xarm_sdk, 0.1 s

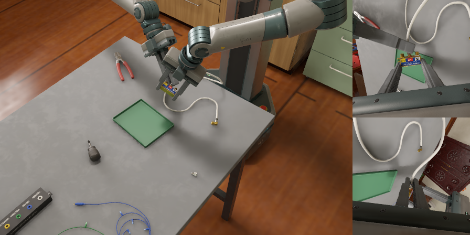R 624 176 135, 27 74 -62, -24 67 70, 10. L 670 196 140, 14 -39 -91, -31 86 -41, 54. Camera 1288 821 1020, -48 -45 -76, -69 72 0
right.set_servo_cartesian([623.9, 175.7, 135.4, 131.6, 20.9, 177.7])
right.set_gripper_position(68)
left.set_servo_cartesian([669.7, 195.5, 140.2, -155.7, 0.1, -160.4])
left.set_gripper_position(358)

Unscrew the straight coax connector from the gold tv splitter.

right.set_servo_cartesian([624.0, 175.9, 135.6, 143.8, 25.1, 182.8])
right.set_gripper_position(0)
left.set_servo_cartesian([670.9, 194.8, 140.7, -168.2, 0.2, -160.2])
left.set_gripper_position(293)
